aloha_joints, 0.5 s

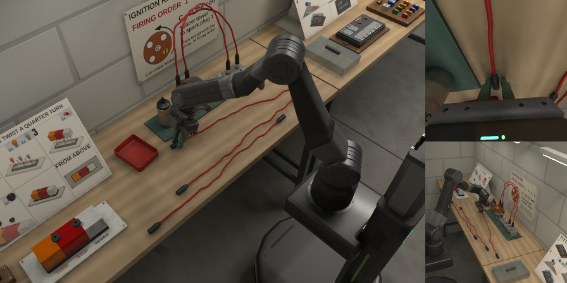R joints -29 38 78 23 53 113, 548 284 17, 3 37 -93, -99 10 0, 21. Torso joints 385. Base. Camera -219 813 1118, 47 -43 -77, -70 -72 -3
[-0.510, 0.670, 1.366, 0.398, 0.919, 1.968, 0.19, 0.385, 0.000, 0.000, 0.000]

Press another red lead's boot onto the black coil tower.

[-0.523, 0.645, 1.356, 0.339, 0.951, 2.011, 0.00, 0.385, 0.000, 0.000, 0.000]
